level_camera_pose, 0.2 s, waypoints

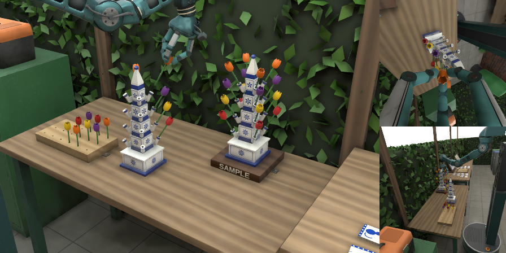R -76 440 1379, -45 88 -11, -86 -47 -18, 19, tips 0 -18 152, 16 9 152, -15 9 152. Base. Camera 836, -1 45 89, 100 1 0
R481610595455588489414453482019t500500500i500500500m500500500 B500500500

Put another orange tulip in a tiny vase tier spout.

R481610592453588489414452484004t500507497i491494495m510494495
